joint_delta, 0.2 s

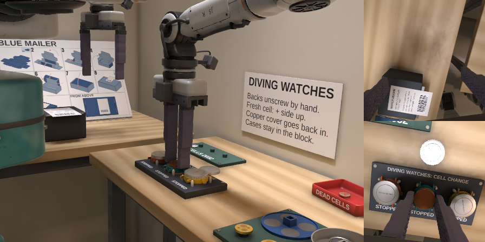R joints 94 38 -105 113 -92 77 -87, 403 -141 40, 0 0 -100, -31 -95 0, 37. L joints 101 40 -91 83 98 -97 43, 526 234 180, 0 0 -100, 0 -100 0, 128. Torso joints 347. Base. Camera -191 -619 277, 77 61 -20, 62 -78 3

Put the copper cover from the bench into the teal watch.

R500496500495503504499515 B500500500
